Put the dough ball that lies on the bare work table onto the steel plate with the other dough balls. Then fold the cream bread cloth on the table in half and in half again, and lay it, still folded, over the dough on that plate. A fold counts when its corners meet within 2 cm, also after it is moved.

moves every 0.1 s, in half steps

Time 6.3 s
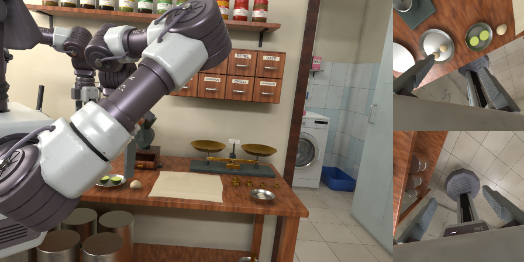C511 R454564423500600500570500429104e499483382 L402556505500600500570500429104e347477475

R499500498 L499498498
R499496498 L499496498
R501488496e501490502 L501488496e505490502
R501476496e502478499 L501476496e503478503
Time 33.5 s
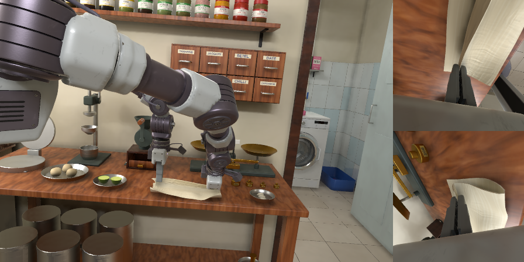C511 R521605503500577564499564423002e509514404 L471606504500600500498500400002e421500495

R501488502500500500520 L498500505500498500520
R499484504 L497496510
R498484505502500499528 L499494509500500500518
R497484503 L497494510
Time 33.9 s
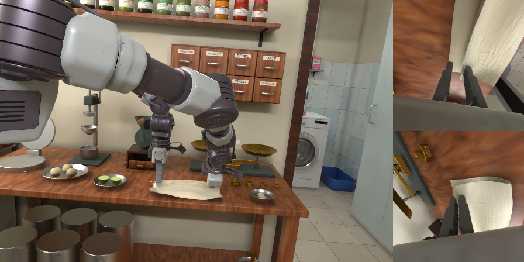C511 R521603504500576565499565424009e509513405 L471606506500600499499499400029e421500495

R497484503500500500527 L499492509502500499506
R499474509 L499478515
R498458513500500500518 L499460517500500500511
R504436501 L503440508500498500500e506458498
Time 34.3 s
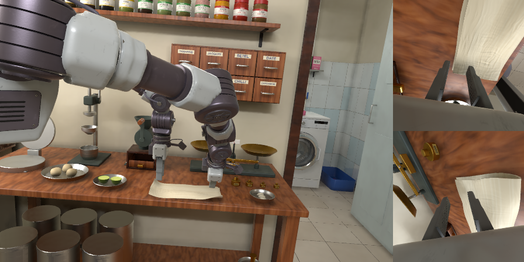C511 R521598506500576565499565424044e509510406 L471602509500600500499500400040e420498495

R516424478497500499503 L508430491500494500514e508454499
R544436449494500500500 L522448478501484502500
R565458431492500501503 L537478473500474500511
R584474423490500501500 L545502472500468500500
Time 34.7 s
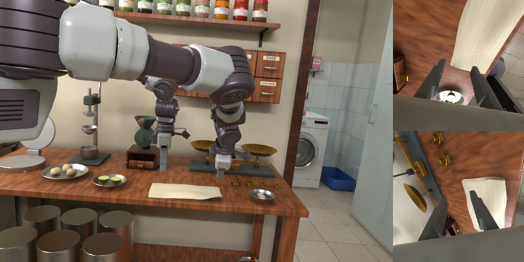C511 R528586499501578562499562422050e516499399 L475592507500600500509500400058e423492494

R586478422489500499500 L549506475500468500511
R582478426489500499500 L547504476500468500500
R580476424489500499505 L545502476500468500511
R582474424487500500500 L540502476500466500500
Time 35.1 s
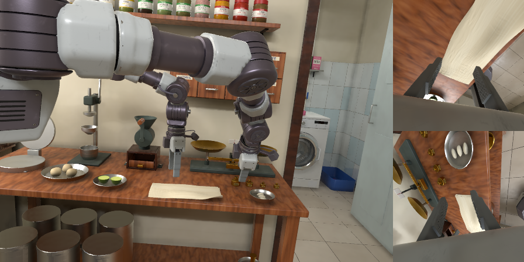C511 R546582484501583556499556417054e523493390 L486594502500600500532500405074e432496486

R581474426487500500503 L542502475500468500509
R575476430490500501500 L538502476502470499500
R567480437492500501500 L535502480502474499504
R547484452494500500500 L523502486500480500500e543528435
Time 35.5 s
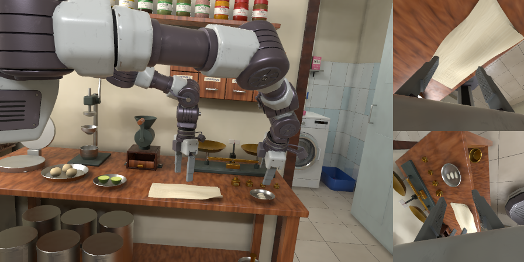C511 R562578470500587550499550414057e525489385 L495595498500600500551500414085e442501474

R530488471496500499500 L513498489500488500500e533522447
R510492486 L502496495502494499500e516512471
R499496496497500499500 Le508508487
hold
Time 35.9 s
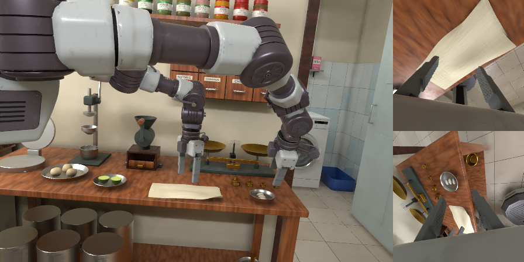C511 R566576466500588548499548412057e526488385 L498595497500600500556500417085e446503468

hold
R497498499
hold
hold
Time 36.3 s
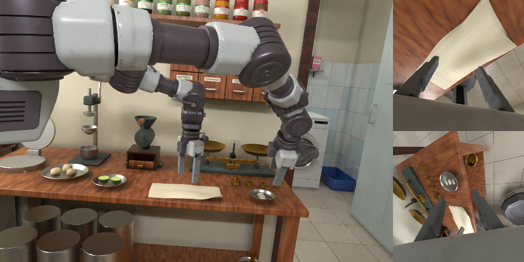C511 R567577466500588548499548412057e525488385 L498595497500600500556500417085e446503468

hold
hold
R494498500
R492498501
hold
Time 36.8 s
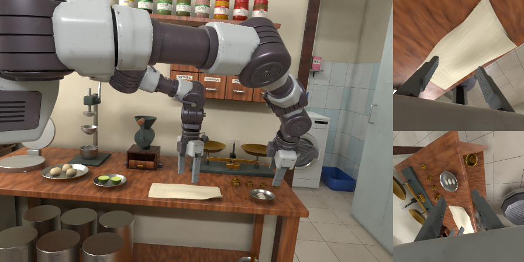C511 R566577466500588548499548412057e525488385 L498595497500600500556500417085e446503468

hold
hold
L485512494
L481530494
L475548496
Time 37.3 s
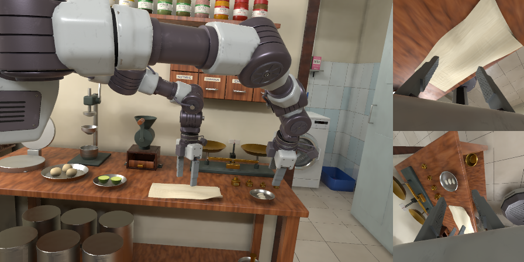C511 R566577466500588548499548412057e525488385 L496599497500600500556500417085e445504469

L475554496
L482548496
L487534498499502498500
L487516505499512498500
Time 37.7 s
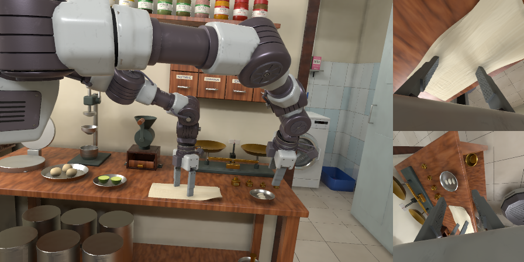C511 R566577466500588548499548412057e525488385 L494608497500600500555500417084e445511467

L478504516500524500500
L472504524500534500500
L470502529500538500500
L469502527499540498500
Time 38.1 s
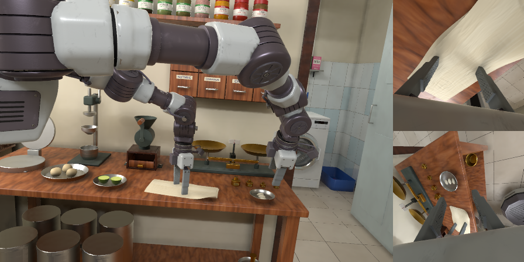C511 R566577466500588548499548412057e525488385 L491608502500600501535501406084e442510471

L469502525497540499500
L470502525498540501500
L472502522500540500500
L475504521500538500500
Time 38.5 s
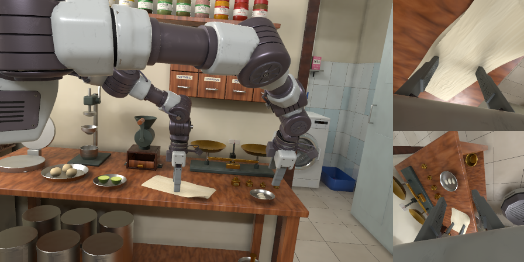C511 R566577466500588548499548412057e525488385 L487608507500600501508501400084e439508477

L475502521498540501500
L477502518498540501500
L478504516500540500500e494512502
L479502513500540500500e497518499
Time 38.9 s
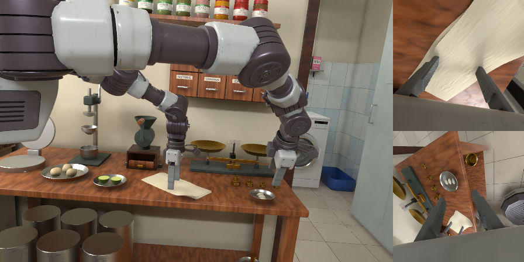C511 R566577466500588548499548412057e525488385 L484608511500600501481501402084e437507480

L482502510498538501500e502518493
L484504508498538501500e502514495
L487502505498540501500e502510493
L488502502500542500500e501512496
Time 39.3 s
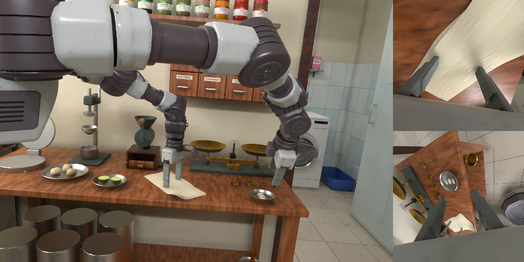C511 R566576466500588548499548412057e525488385 L483608513500600500456500410084e436507480

L489504499500540500500e502514493
L489504498498540501500e504514492
L490502497498540501500e505512490
R496498499 L492502494498540501500e505512490
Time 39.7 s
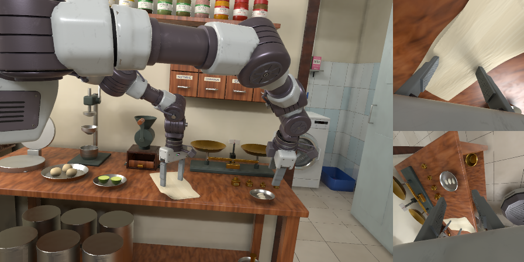C511 R566576466500588548499548412057e525488385 L483608514500600501433501425084e435507481

L492504494498542501500e505512490
L491502492498542501500e505512490
L491502492498540501500
L493504492498536501500
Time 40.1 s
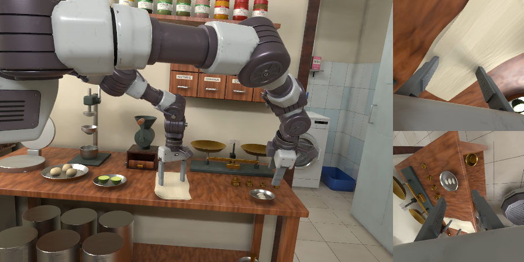C511 R566576466500588548499548412057e525488385 L483608514500600500416500446084e435507481

L492500494500532500497e508512491
L493484492500520500500e504500499
L490466491501506502493e497480510
L492452482502488499496e482462527
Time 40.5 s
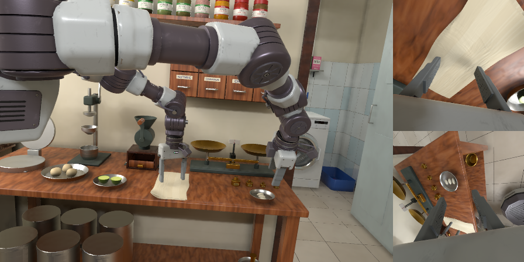C511 R566577466500588548499548412057e525488385 L483604513500600501411500455077e434505483

L490456470504476499500
L492468463505468496500
L495484460507464496495
L495492460507462496500
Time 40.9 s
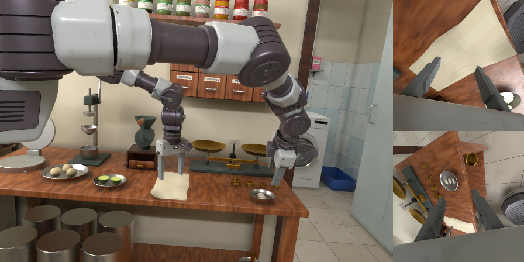C511 R566576466500588548499548412057e525488385 L482599506503600506423506436073e428498490

L497494459507464496494
L497492461507464496500
L498492463508464493497
L496492463509464495500
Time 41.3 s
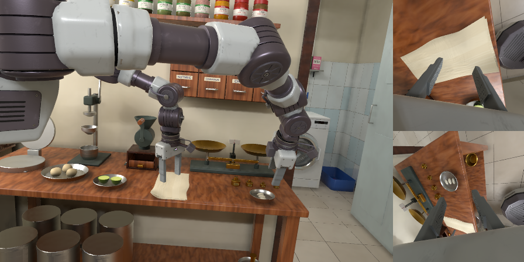C511 R566577466500588548499548412057e525488385 L482597499504599512442512419067e425499492

L495494461507462496500
L497492461507462496500
L496494463507464496495
L497492461507464496500
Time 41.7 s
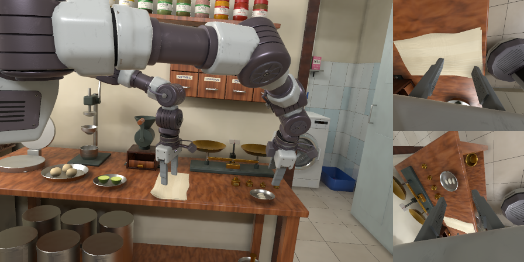C511 R566577466500588548499548412057e525488385 L482596491503598518465518408062e426500491

L497492461507464496497e526496478
L497492461507464496500e533486474
L496492463509464495500e535482471
R497498497 L497494465507468496500e533486472
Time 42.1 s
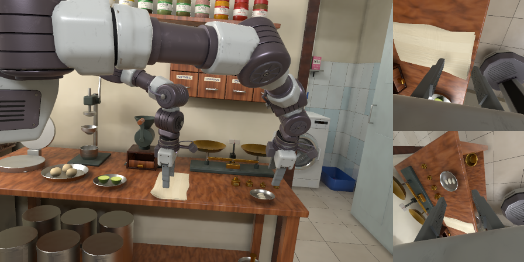C511 R566577466500588548499548412057e525488385 L482595484502597524489524404060e431498487

L497494472505474496500e526486476
Le520488483
L496496495500494500497
L496498499500498500497
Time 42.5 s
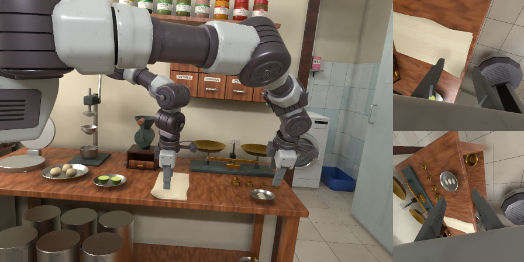C511 R566576466500588548499548412057e525488385 L482595481500597526499526403058e435495483

L496500499
hold
hold
L497498499
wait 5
L496498501
hold
hold
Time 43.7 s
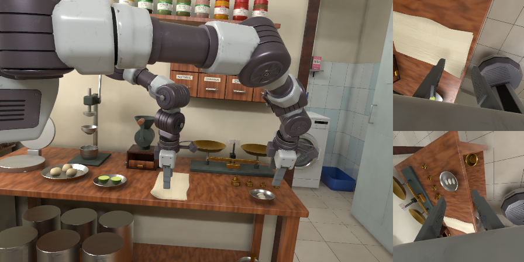C511 R566577466500588548499548412057e525488385 L481595481500597526499526403057e435495484

L496498499
hold
L491504503494500500491
L479512513485500499500
L468520524475500500479
L459526529468500500500
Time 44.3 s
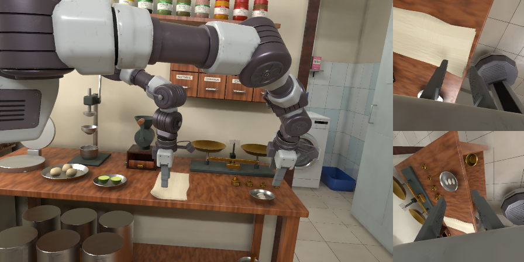C511 R566577466500588548499548412057e525488385 L479597484500599517499517401042e429496489

L462534524468500500488
L468540517477500500500
L477542506487500500500
L484536501
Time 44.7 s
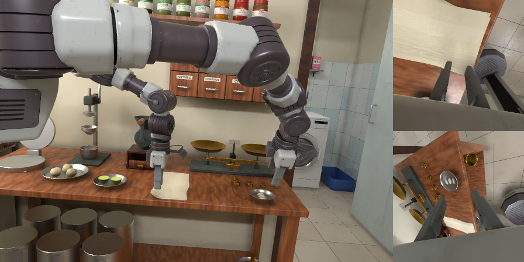C511 R566577466500588548499548412057e525488385 L472605488500600500499500400030e421502494

L487530498
L487524498
L489508499
L496480499
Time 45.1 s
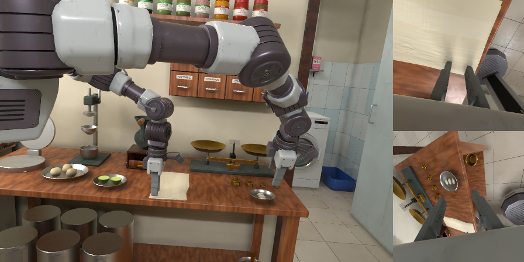C511 R566577466500588548499548412057e525488385 L470610488500600500499500400030e420506494

L509458495506500498510
L525448487515500499500
L539448478523500500519
L550452473530500500500
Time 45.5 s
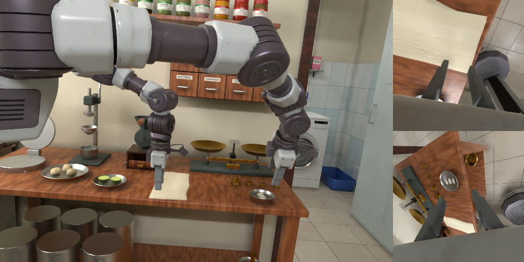C511 R566576466500588548499548412057e525488385 L475601486500600509499509400046e424500492

L545462472530500500512
L537470479523500500500
L521480488515500499500e540484463
L507490496508500499500e519492481
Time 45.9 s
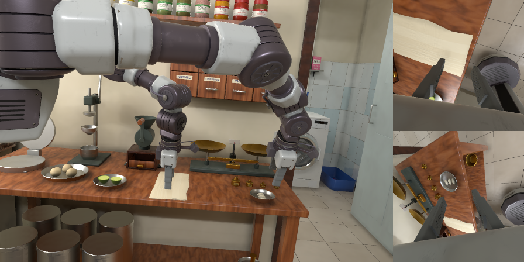C511 R566577466500588548499548412057e525488385 L483595481500597525499525403058e435496483

hold
hold
hold
L499514496506500500500
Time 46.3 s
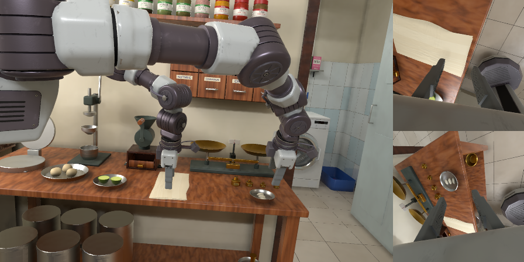C511 R566576466500588548499548412057e525488385 L483594481500597526499526403058e436496483

L498530494515500499500e526516470
L497546492525500500500e541522448
L499550492529500499500
L499556490529500499500
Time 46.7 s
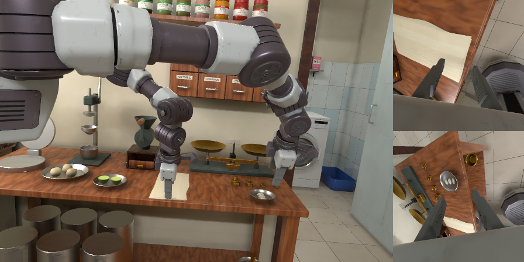C511 R566577466500588548499548412057e525488385 L483603480500592540499540408058e442500474

L498554494523500500500
L497546497515500499500
L497532497506500500491
L496514489
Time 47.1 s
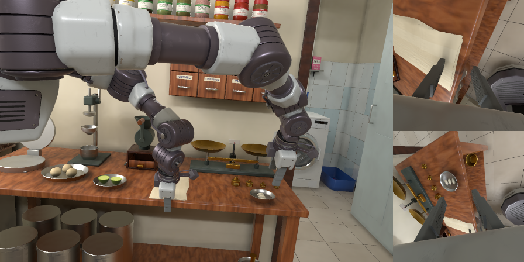C511 R566577466500588548499548412057e525488385 L484612479500587550499550413056e446510466

L497504480500500500486
L496504470
L497504472497500499493
L496502482
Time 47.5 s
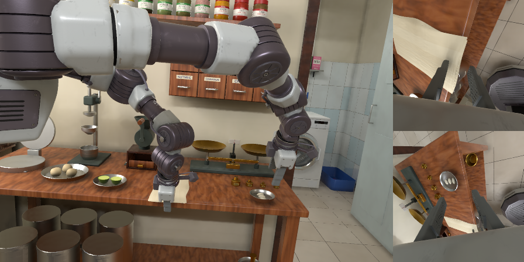C511 R566576466500588548499548412057e525488386 L484612476500586551499551414039e447511463

L494502496496500499490
L495502504496500501500
L496500506496500501491
L496500506
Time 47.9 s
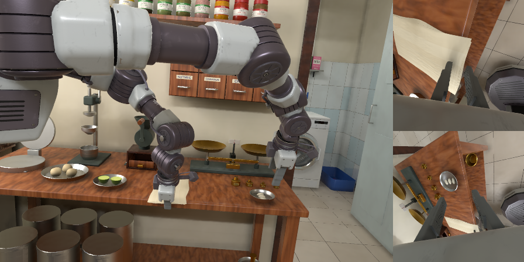C511 R566577466500588548499548412057e525488386 L484612476500586551499551414025e447510464

L496500506497500499493
L496498506
L496496506498500501490
L496494506
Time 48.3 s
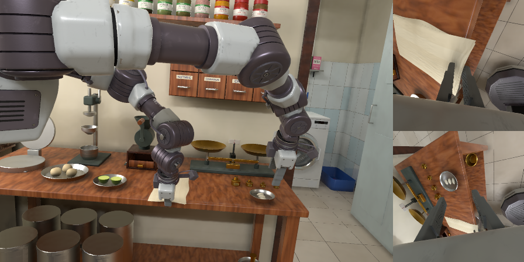C511 R566577466500588548499548412057e525488386 L484611477501586551499551414016e447509465

L496492506498500501492
L496494508
L496494508498500501495
L496494508
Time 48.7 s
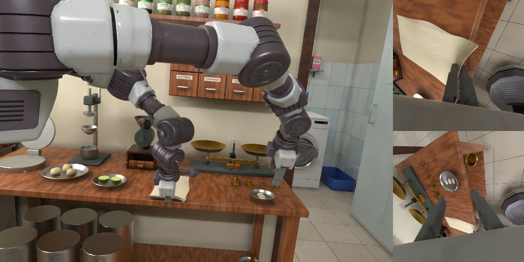C511 R566576466500588548499548412057e525488386 L484609479500586551499551414005e446508466

L496498506
hold
L496500501
hold
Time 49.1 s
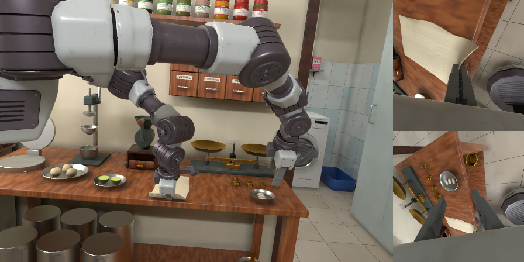C511 R566577466500588548499548412057e525488386 L484608480500586551499551414003e446507467

hold
L496488489491500499500
L495474474485500499500
L495466460478500499500e491464524
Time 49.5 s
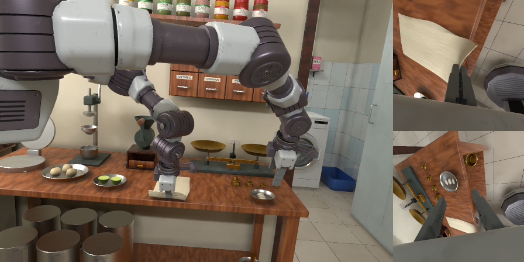C511 R566577466500588548499548412057e525488386 L484606477501589545499545411003e445505469

L495466447475500500500e497458516
L495470436471500501500e493466517
L496478432466500501500e488478521
L496486438468500500500
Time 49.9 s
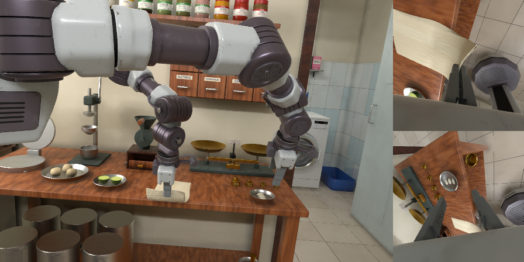C511 R566576466500588548499548412057e525488385 L483601464500597526499526403003e443498473

L497488453475500500500
L497494472485500501500
hold
hold
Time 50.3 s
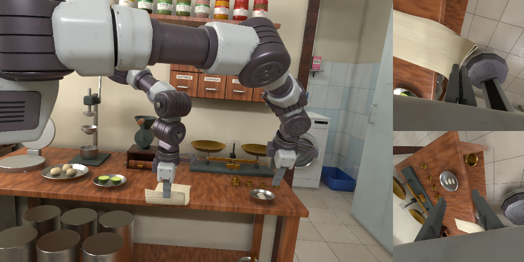C511 R566577466500588548499548412057e525488385 L483600459500598517499517402003e442497475

hold
hold
L498482513
L500464532497502499500
L503448554496502499500
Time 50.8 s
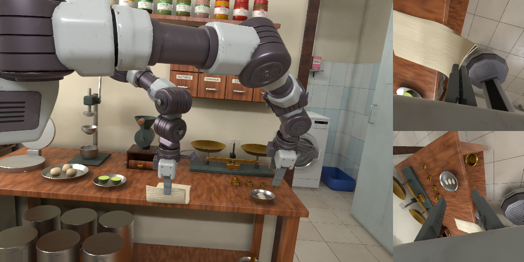C511 R566577466500588548499548412057e525488385 L483597462500599517498517401003e440495477

L503446571494502500500
L502454582494502500500
L503468590494502500500
L502492592494502500500
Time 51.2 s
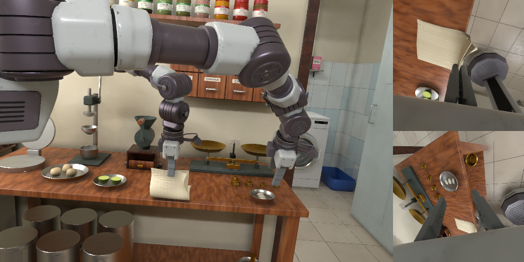C511 R566576466500588548499548412057e525488385 L485588477500599513497513401003e434489484

L503514590494502500500
L501536578494502500500
L499546566496502499500
L498548545497502499500
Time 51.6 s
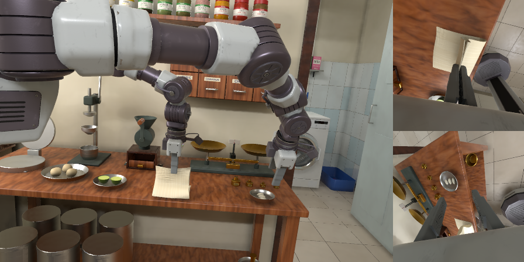C511 R566577466500588548499548412057e525488385 L486594494500600508495508400003e432494486

L500542530497502499500
L498526513
hold
hold
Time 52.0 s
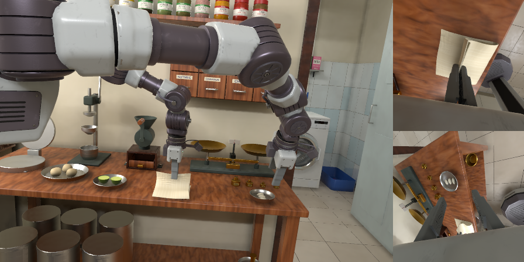C511 R566577466500588548499548412057e525488385 L486600498500600507494507400003e433498485

hold
hold
hold
L497496503500500500507
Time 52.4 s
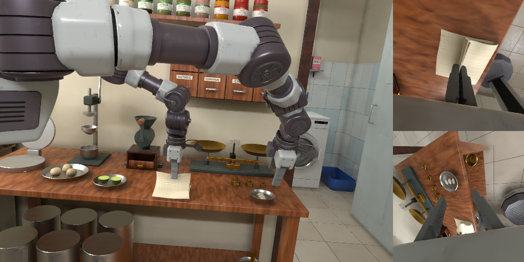C511 R566577466500588548499548412057e525488385 L486600498500600507495507400004e432498485

L496494508500500500522
L496492514
L497490516500500500527
L497490516
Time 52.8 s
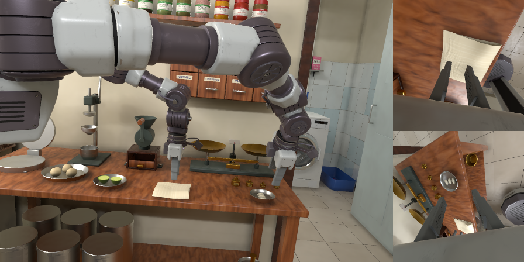C511 R566577466500588548499548412057e525488385 L486598501500600507494507400034e433498485

L496490514500500500523
L497490516
L498490518500502500516
L496488520500508500500
